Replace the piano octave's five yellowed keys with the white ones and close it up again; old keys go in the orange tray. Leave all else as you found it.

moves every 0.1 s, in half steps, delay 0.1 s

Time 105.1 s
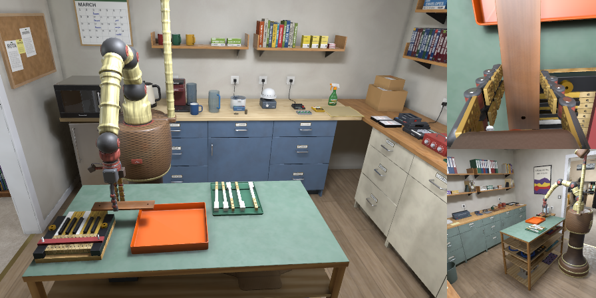C525 R394689508500600499511499401055e385540578

R585518608
R584524605
R579536600
R571544589
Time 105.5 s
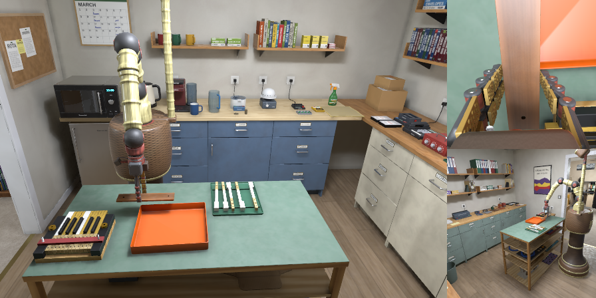C525 R412694530500600499511499401055e396538586

R556552571502502499500
R540554550
R521548528
R507538514
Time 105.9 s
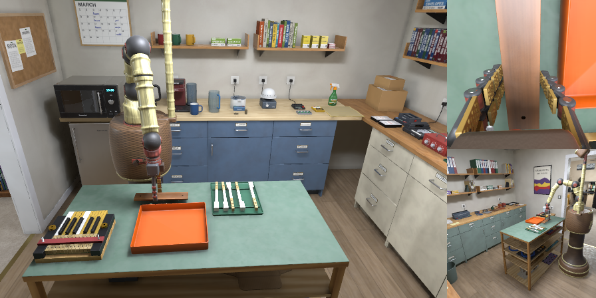C525 R423705543499600500510500400055e404544585

R501522504
R497514503
Re503514503
hold
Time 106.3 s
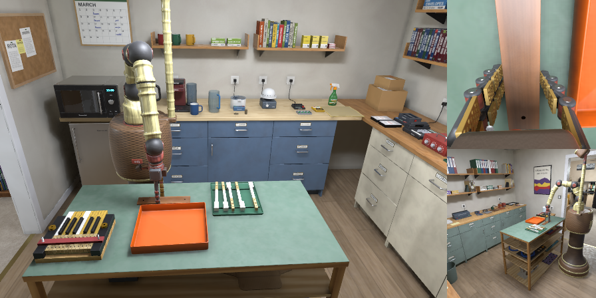C525 R423711544500600500510500400055e405547584

hold
hold
R498496501500500500510
hold
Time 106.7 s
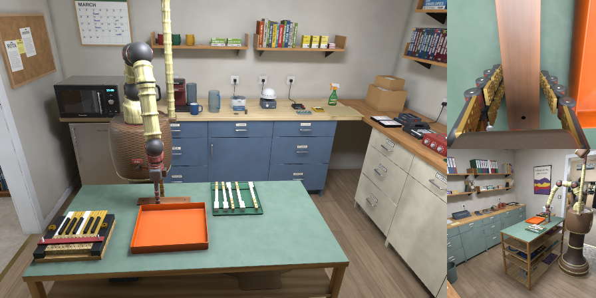C525 R423711544500600500510500400055e405547584

hold
hold
hold
hold
